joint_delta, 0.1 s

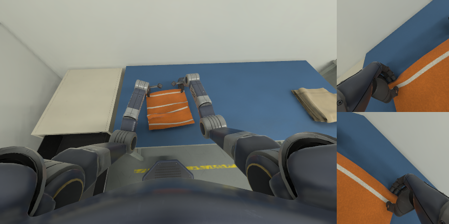R joints -3 44 -6 40 7 -46 -4, 682 -129 228, 0 0 -100, 99 17 0, 29, tips 15 25 124, 21 68 125, 4 69 125, -12 66 122, -28 69 109. L joints -11 36 0 53 -14 -54 23, 645 119 227, 0 0 -100, -99 -12 0, 19, tips 15 -33 122, 21 -65 124, 4 -68 124, -12 -66 122, -28 -68 109. Torso joints 648. Base. Head -3 60. Camera 99 -3 904, 49 -3 -87, -5 -100 0

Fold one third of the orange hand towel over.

R501493500504500503499473t503526492i499487496m500493498r500498500l500498500 L500496500504499501501481t503476490i499514496m500509498r500503500l500503500 B500500500
